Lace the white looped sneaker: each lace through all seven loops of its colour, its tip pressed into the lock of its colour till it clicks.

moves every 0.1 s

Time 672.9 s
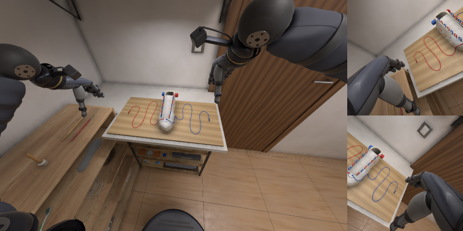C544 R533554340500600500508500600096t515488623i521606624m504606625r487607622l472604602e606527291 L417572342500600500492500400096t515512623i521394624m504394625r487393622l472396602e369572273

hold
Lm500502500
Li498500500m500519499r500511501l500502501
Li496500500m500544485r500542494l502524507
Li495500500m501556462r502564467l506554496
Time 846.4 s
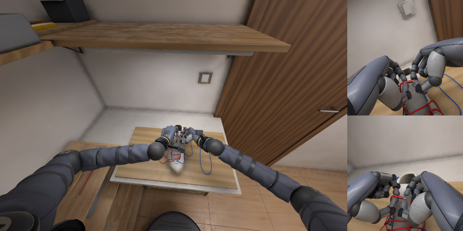C544 R507639349420559511516502599004t517532607i518559608m506544567r490541560l478540555e603609267 L503638350534587536490542410000t517464606i519447608m506456567r490459559l479460554e404602294

hold
Rm500501504r500500502l501499503
Rr500500502
R501500500m500500502r500500502
R502500500m500500502r500500502l500500501
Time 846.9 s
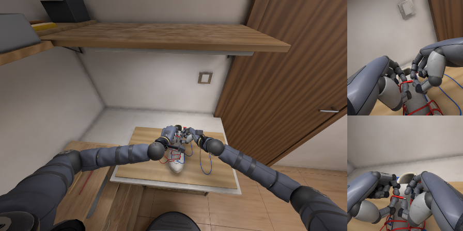C544 R507639349420559511516502599006t517532606i518561608m506545572r490541563l479538558e603609267 L503638350534587536490542410000t517464606i519447608m506456567r490459559l479460554e404602294

R506500499r500500502l500500501 L500501500
R509501499 L500502500
R510504500m500499501r500500502l500501501 L500505500500500501500e501498503
R509508501500501501500 L500507501500500502500e502498503
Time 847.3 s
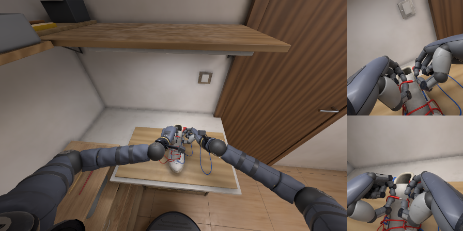C544 R510640349420560511516502599005t517532606i518561608m506544573r490541565l478539559e605608266 L503639350534587536489541410000t517464606i519447608m506456567r490459559l479460554e404602295

R507511501m500499501 L500509503500501503500
R505513501 L501511502500501503500
R502513501 L500510502500501503500
R500512501 L500507501
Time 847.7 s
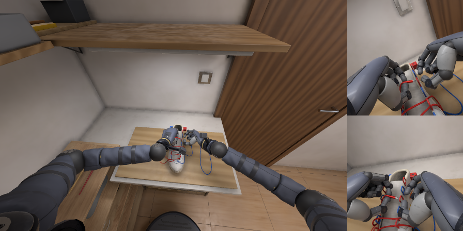C544 R512645349420559512516503599005t517532606i518561608m506543574r490541566l478539560e605609265 L503644351531588536487541410000t517464606i519447608m506456567r490459559l479460554e405602295

R499509500 L500503501
R499506500
R500503500
hold
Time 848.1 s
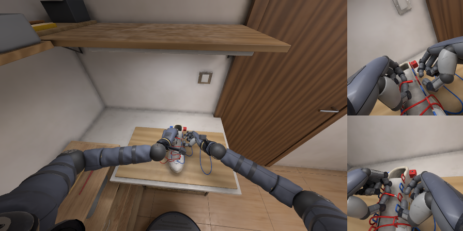C544 R512648350420559512516503599005t517532606i518561608m506543574r490541566l478539560e604610264 L503644351530588535486541410000t517464606i519447608m506456567r490459559l479460554e406602295

hold
hold
L500501500500501498500
R499499500500501501500 L502502500500501496500
L504502500500501496500
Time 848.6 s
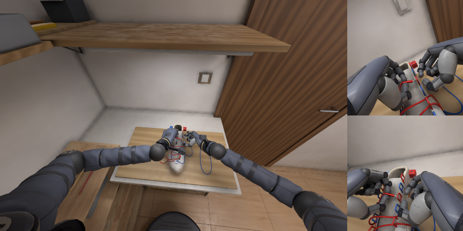C544 R512648350420558512517503599005t517532606i518561608m506543574r490541566l478539560e604611264 L503645351533588535487541410000t517464606i519447608m506456567r490459559l479460554e405603294

R499500500500500502500 L506502499500501497500
R499500500 L508503499
R499500500500500501500 L508504499
R499499500500500501500 L507503499
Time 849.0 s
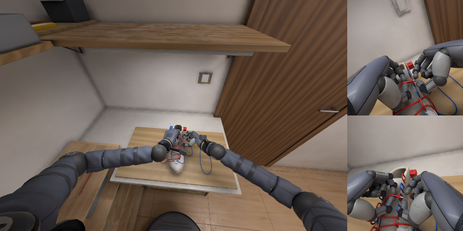C544 R511648350419557512517503599005t517532606i518561608m506543574r490541566l478539560e603611264 L506646351536587535487542410000t517464606i519447608m506456567r490459559l479460554e407605294

R500500500500500501500 L505502499
R500500500
hold
hold
Rt500505500i500495500
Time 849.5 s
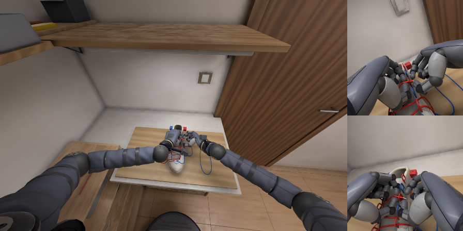C544 R511648350418556512517503599005t517532606i518561608m506543574r490541566l478539560e603611264 L508647351536587535487542410000t517464606i519447608m506456567r490459559l479460554e408605294

hold
hold
Ri500495500
Rt500501500i500495500
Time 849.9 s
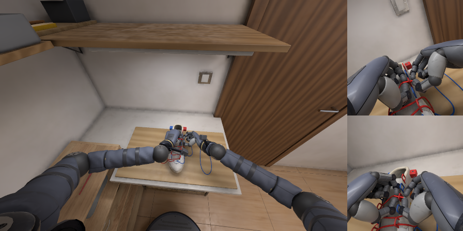C544 R511648350418556512517503599000t517537606i519555608m506543574r490541566l478539560e603611264 L508647351536587535487542410000t517464606i519447608m506456567r490459559l479460554e408605294

Rt500497500
Rt500499499i500499499r500500499
Rt501502498i501498498m500500497r500500497l501500498
Ri501498498
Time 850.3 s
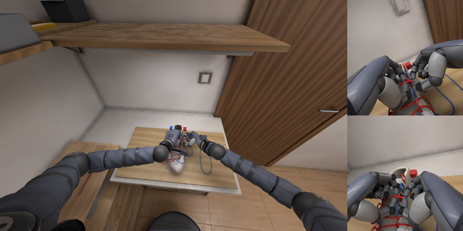C544 R511648350418556512517503599000t518536605i519553607m507543573r490541565l479539559e603611264 L508647351536587535487542410000t517464606i519447608m506456567r490459559l479460554e408605294

Rm500500497r500500497l501500497
Rt500502500m500500497r500500497
Rm500500497l500500498
Rm500500497r500501497l500501498
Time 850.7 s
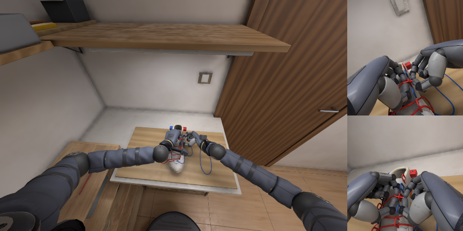C544 R511648350418556512517503599000t518537606i520552607m507543569r490541562l479539556e603611264 L508647351536587535487542410000t517464606i519447608m506456567r490459559l479460554e408605294

Rt500504498i500496498m500500497 Lt500498499i500501500
Rm500500497r500500497l500501498 Lt500499500i500501500
Rt501505498m500500497r500501497l500501498 Lt500502500i500499500
Rt501504498l500501498 Lt500503500i500497499
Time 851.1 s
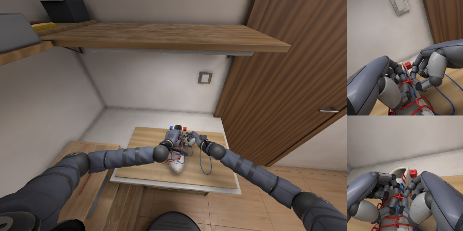C544 R511648350418556512517503599000t517537606i519552607m507543565r490542558l478541553e603611264 L508647351536587535487542410000t517465607i519446608m506456567r490459559l479460554e408605294

Rt500502499i500498499m500501498 Lt500504499i500496499
Rm500501500 Lt500505500i499493499m500500502r500500502l500500501
Rm500501501r500500501l501499501 Lt500501500i499494500r500501504l500501502
Rm500500502 Lm500500502r500501505l501502503
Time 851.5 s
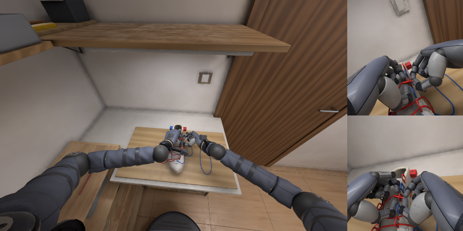C544 R511648350418556512517503599000t517537606i519552607m507544565r490542558l479541553e603611264 L508647351536587535487542410006t517469606i518439607m506457568r490460562l478460555e408605294

L500499500m500500502r500500504l501501503
L500498500m500500502r500500502
R502500500 L499496500m500500502r500500502l500500502
R504501499 L498493499m500500502
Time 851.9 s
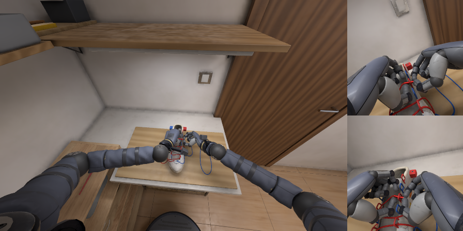C544 R512648350418556512517503599000t517537606i519552607m507544566r490542559l479540553e604611263 L507645351536587535487542410005t517468606i518438608m506457570r490460565l479461558e408605294

R507503499 L498489498m500500502
R510504498 L497488498m500500502l500499501e495493504
R515503498 L494487499m500500502e493491504
R520501498500501498500 L490488500m500500502
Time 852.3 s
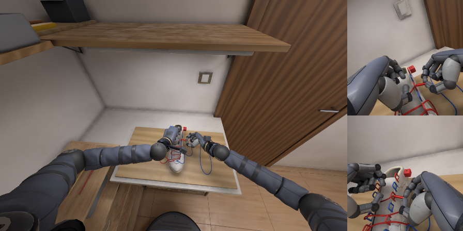C544 R517649349418556512517503598000t517537606i519552607m507544566r490542559l479540553e606609262 L505640350536587535487542410005t517468606i518438608m506457573r490460566l478461559e406602295

R525497497502502495500e517487493 L488488501
R532492496503502491500e520485490 L486489501
R537488495504503487500e521484486 L486489501m500499501
R540486495505504485500 L487490501
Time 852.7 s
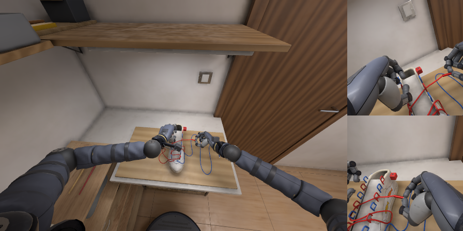C544 R532646348428567519521495598000t517537606i519552607m507544566r490542559l479540553e614603258 L500635351536587535487542410005t517468606i518438608m506457574r490460566l478461560e400599295

R541485495505504484500 L489491501
R541485495505504483500t501503499 L492494501
R541486495505504483500i501497499 L495497501
R541486495505504484500t501504498m500500499l500501499
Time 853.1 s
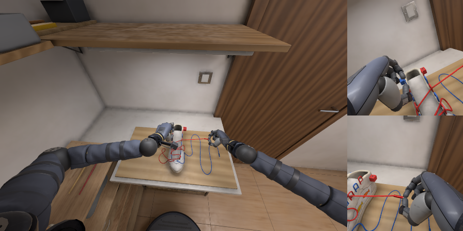C544 R550640346448581528524482595000t518537606i519552608m507544566r490542559l479540553e623596251 L497633351536587535487542410005t517468606i518438608m506456574r490460566l478461560e397596294

R540486495504504485500i501496498r500500499e516477487
R538487495504504485500m500501498r499501498l500501498e515477488
R531490496504503487500t500502499i500498499l500500499e511482490
R522493497503502491500m500500501r499500500l500499500
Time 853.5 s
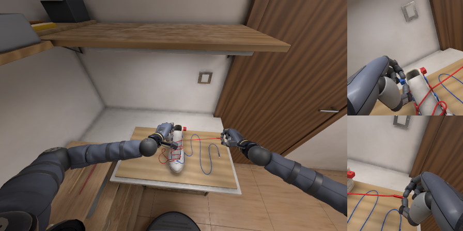C544 R566636344467587536525472593000t518537606i519552608m507545564r490543557l478541552e628587246 L497633351536587535487542410005t517468606i518438608m506456574r490460566l478461560e397596294

R513496498502502495500r500499502l500499501
Rt500503499i500497499l501499502
R501500500500500499500
hold
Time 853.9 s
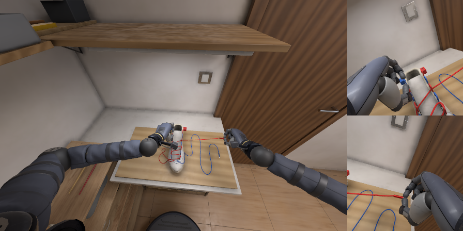C544 R568635344470588537524470592000t518537606i519552608m507544566r490542559l479540554e629585244 L497633351536587535487542410005t517468606i518438608m506456574r490460566l478461560e397596294

hold
hold
hold
L501502497500498503500
L502505494500496506500
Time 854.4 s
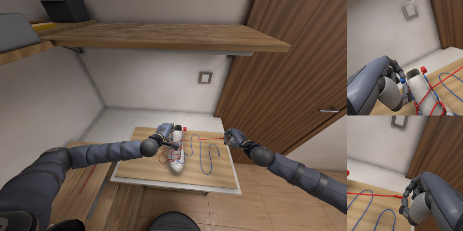C544 R568635344470588537524470592000t517537606i519552608m507544566r490542559l479540554e630585244 L497634350533588535487541410005t517468606i518438608m506456574r490460566l478461560e398597294

L504510490500494511500
L505513487500492515500
L506515484500491517500e531512510
L506516484501491517500e534512509
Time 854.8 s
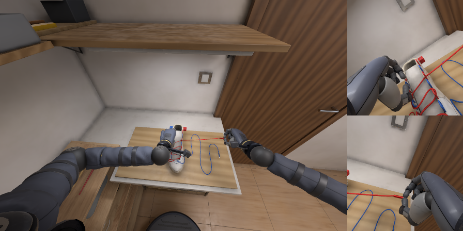C544 R568635344470588537524470592000t517537606i519552608m507544566r490542559l479540554e629585244 L498640345509592538489539408005t517468606i518438608m506456574r490460566l478461560e408602297

L505516485501491517500e536513507
L505515485500491516500
L504512488500493513500
R500499500 L503508492500495509500
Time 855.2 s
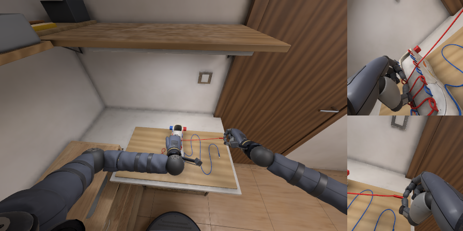C544 R568635344470588537524470592000t517537606i519552608m507544566r490542559l479540554e629585244 L499646339486591538492537408005t517468606i518438608m506456574r490460566l478461560e421607299

L501504496500497505500
hold
hold
hold
hold
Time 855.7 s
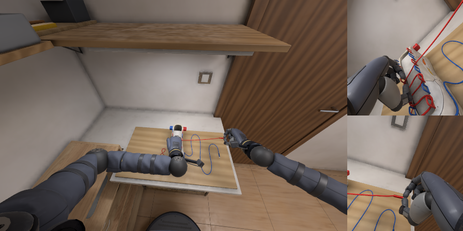C544 R568635344470588537524470592000t517537606i519552608m507544566r490542559l479540554e630585244 L499646339483591538492537407005t517468606i518438608m506456574r490460566l478461560e424608299

L500502500
L500505500
L500509500
L500510500
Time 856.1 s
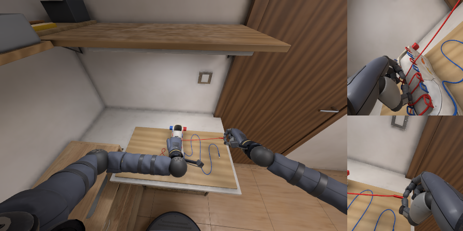C544 R568635344470588537524470592000t517537606i519552608m507544566r490542559l479540554e629585244 L499648339482591538492537408005t517468606i518438608m506456574r490460566l478461560e424608299

L500509499500501500500
L499507499
L499504500
hold
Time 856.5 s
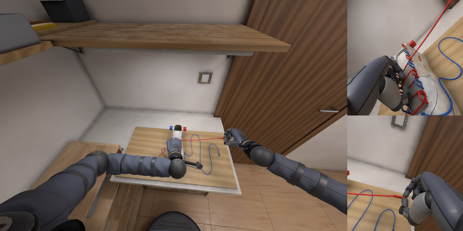C544 R568635344470588537524470592000t517537606i519552608m507544566r490542559l479540554e629585244 L499651339483591538492537408005t517468606i518438608m506456574r490460566l478461560e424609298

hold
Lt500496500i500504500
Lt500495500i500505500
hold
Li500505500
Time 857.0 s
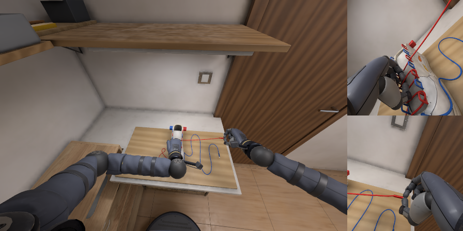C544 R568635344470588537524470592000t517537606i519552608m507544566r490542559l479540554e629585244 L499651339483591538492537408000t517464606i518442608m506456574r490460566l478461560e424609298

Li500505500
Lt500499500i501505500
Lt500498500i501505499
Lt500497500i501505499
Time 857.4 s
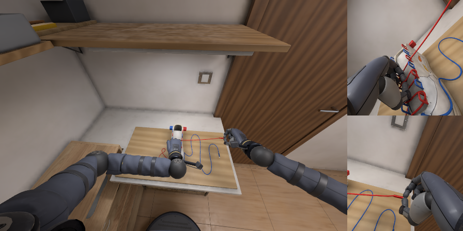C544 R568635344470588537524470592000t517537606i519552608m507544566r490542559l479540554e629585244 L499651339483591538492537408000t517462607i519448609m506456574r490460566l478461560e424609298

Lt500496500i500505499
Lt500495500
Lt500498498i500503498
Lt501495497i501506496m500500498r500499498l501500498
Lt501493496i502508495m500500497r500500497
Lt501493496m500500497l501500497
Lm500500497r500500497
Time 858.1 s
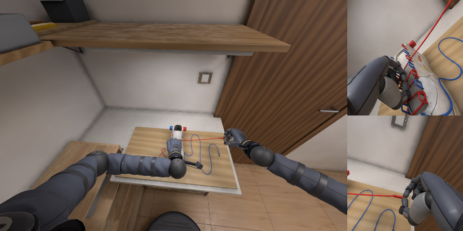C544 R568635344470588537524470592000t517537606i519552608m507544566r490542559l479540554e629585244 L499651339483591538492537408000t518462607i521448609m506456571r490460563l479461557e424609298

Lm500500497r500500497l501500498
Lm500500497l500500498
Lm500500497r500500497l500500498
R499500500 L500498500m500500497l500500498
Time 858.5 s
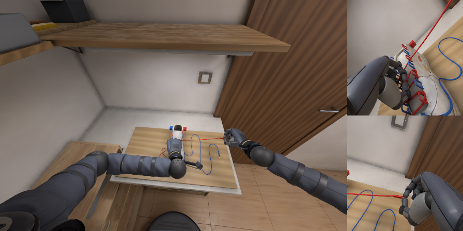C544 R568635344470588537524470592000t517537606i519552608m507544566r490542559l479540554e629585244 L499651339483591538492537408000t518462607i521449609m507456568r490460560l479460555e424609298

R498500501 L500495500m500500497r500499497l500499498
R497500501 L500492500m500500497r500499497l500499498
R497500501 L501490500m500500497l500499498
L501489500m500499498r500499498l500499498e501495505
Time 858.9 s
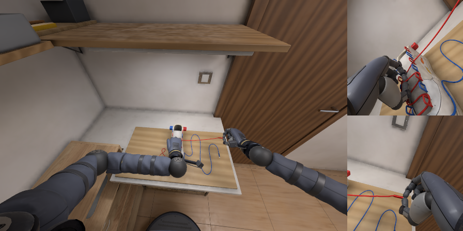C544 R567635344470588537524470592000t517537606i519552608m507544566r490542559l479540554e629586245 L499648339483591538492537408000t518462607i521449609m507456564r490459557l478459552e424609298

L501490501500500498500m500499498e499495505
L501494504500501496500r500499499l500499499
R500500500 L500496506499502494500r499498499
Rt500503499i501497498m500500501 L500498506499503494500
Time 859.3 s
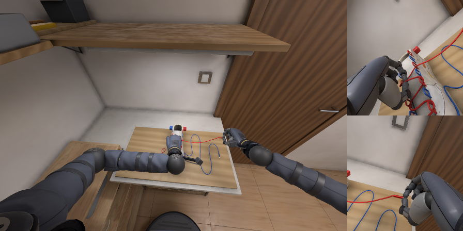C544 R567635345470588537524470592000t517537606i519552608m507544566r490542559l479540554e629586245 L500645341489592538492537407000t518462607i521449609m507455562r490458556l478458551e422607299

L500499505500502495500
hold
L500500500
hold
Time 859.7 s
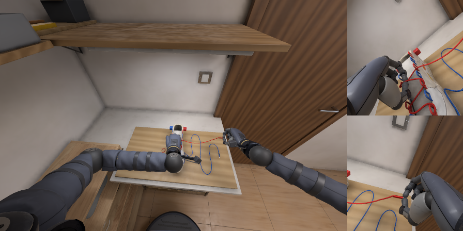C544 R567635345470588537524470592000t517537607i520552608m507544567r490542559l479540554e629586245 L500645341493592538492538408000t518462607i521449609m507455562r490457556l478458551e420606299

hold
hold
hold
hold
hold
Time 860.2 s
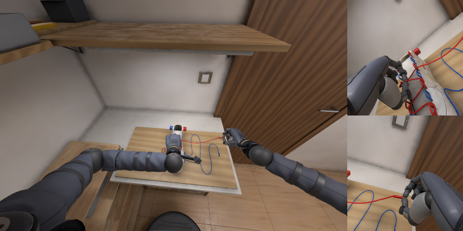C544 R567635345470588537524470592000t517537607i520552608m507544567r490542559l479540554e629586245 L500645341493592538492538408000t518462607i521449609m507455562r490457556l478458551e420606299

R502499500 L499501501500501497500
R505499499 L499503503499503495500
R507498499 L498504504499503494500
R508498499 L499503503499503493500
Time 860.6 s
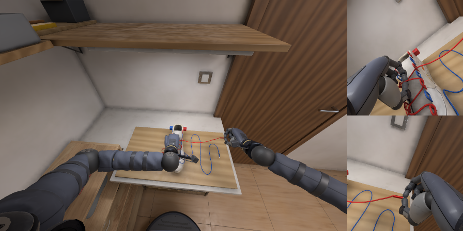C544 R569634344470588537524470592000t517537607i520552608m507544567r490542559l479540554e630584244 L500646343500593537492537408000t518462607i521449609m507455562r490457556l478458551e417606298

R508498499 L499502502
R507498499
R504499500
hold
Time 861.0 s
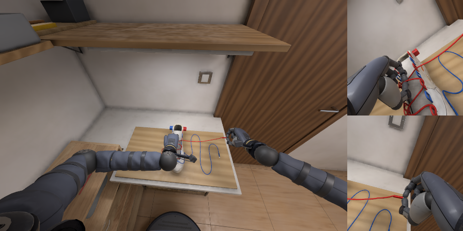C544 R571634344470588537524470592000t517537607i520552608m507544567r490542559l479540554e631582243 L500647343503593537492537408000t518462607i521449609m507455562r490457556l478458551e415606297

L500500500
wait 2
Li499506496
Lt500496498i499503497m500501503r500501502l500501501
Lt500501499i498496499m500502507r500502506l501501503
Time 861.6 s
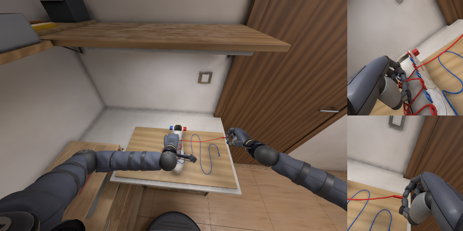C544 R571634344470588537524470592000t517537607i520552608m507544567r490542559l479540554e631582243 L500647343503593537492537407000t518462607i520448608m507455563r490457556l478458551e415606297

Lt500505500i498491500m500500508r500501506l501502507
Lt500506500i498491500m500499507r500502508l501501505
Li499493500m500500506l500501502
Li500497500l500500502
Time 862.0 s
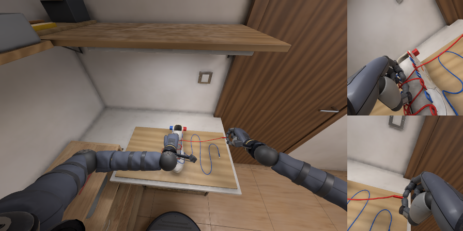C544 R571634344470588537524470592000t517537607i520552608m507544567r490542559l479540554e631582243 L500647343503593537492537407005t518467606i518439608m507456572r490460565l478460557e415606297

Lm500500502
Lm500500501
L500499500i500501500l500500501
R501500500 L500498500
R503499499 L500495499
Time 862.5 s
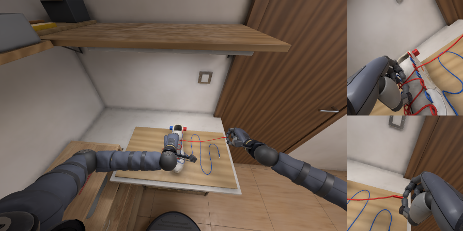C544 R572634344470588537524470592000t517537607i520552608m507544567r490542559l479540554e631582243 L500646343503593537492537407005t518468606i518439608m507456575r490460566l478460559e415606297

R505499499 L500492499l501500501
R504499499 L499489499
R503499500 L499487499500500499500e497494504
R494500501500499501500 L497487501499500496500l500501500
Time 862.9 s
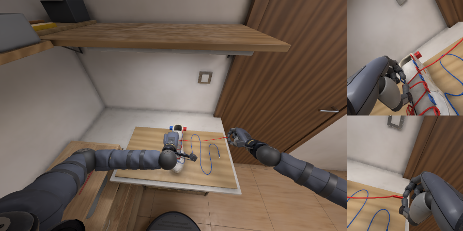C544 R573634344470588537524470592000t517537607i520552608m507544567r490542559l479540554e631581242 L500642343504593537492537408005t518468606i518439608m507456575r490460566l479460559e414605298

R484502502 L495489503497501493500
R471504503501497500500 L492492505495501490500
R461504505502496498500 L490494507493501486500
R457503507503495496500e482526522 L489495508492502484500
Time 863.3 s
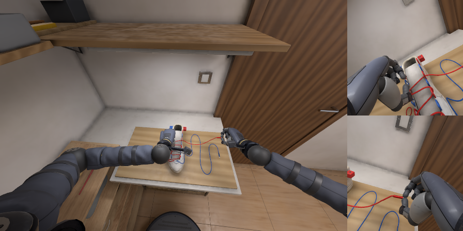C544 R562635345469588537521469593000t517537607i520552608m507544567r490542559l479540554e627589247 L497638344518594530496532405005t518468606i518439608m507456575r490460566l478461559e407602297

R456502508503494495500e480524524 L488495509492502483500
R456502508503494495500e478524524 L488496509493502483500
R456502508503494495500e476524524 L489497509493502484500
R456502507503494495500e475522524 L489498509492502484500
